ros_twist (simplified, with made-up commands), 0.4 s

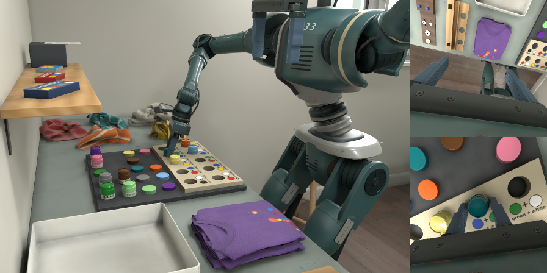R 393 -309 767, 30 -7 -95, -21 -98 0, 44. L 367 303 1161, 0 0 -100, 0 -100 0, 110. Base. Camera 739 903 1213, -35 -89 -30, -93 36 2

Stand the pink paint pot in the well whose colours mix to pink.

right_twist: {linear: {x: 0.037, y: 0.000, z: 0.091}, angular: {x: 0.00, y: 0.00, z: 0.00}}
right_gripper: {position: 0.053}
left_twist: {linear: {x: 0.000, y: 0.000, z: 0.000}, angular: {x: 0.00, y: 0.00, z: 0.00}}
left_gripper: {position: 0.110}
cmd_vel: {linear: {x: 0.000, y: 0.000}, angular: {z: 0.000}}
